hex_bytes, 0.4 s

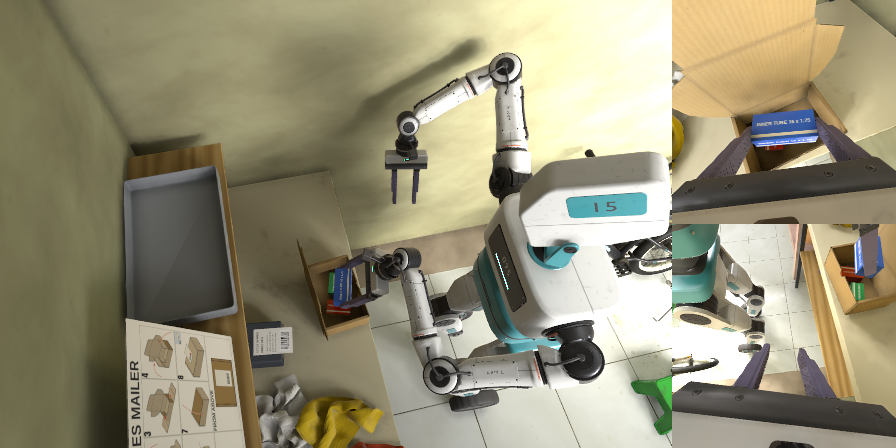R 250 1309 795, 5 87 -50, -100 8 3, 52. L 55 1338 502, -60 80 0, 0 0 100, 110. Base. Camera 2235, 2 88 47, 100 -2 0

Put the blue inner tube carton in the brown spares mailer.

80080080080080080098E7197FDA7C80080080027F800800800
